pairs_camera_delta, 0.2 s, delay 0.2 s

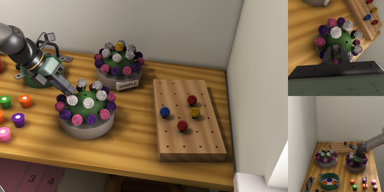R -232 -18 995, 58 60 56, 71 -4 -70, 23. Camera 736, 4 -78 -62

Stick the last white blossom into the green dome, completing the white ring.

position x=+1 y=+0 z=+0 rotation rx=+0.0 ry=+0.4 rz=+0.3 grip=+15
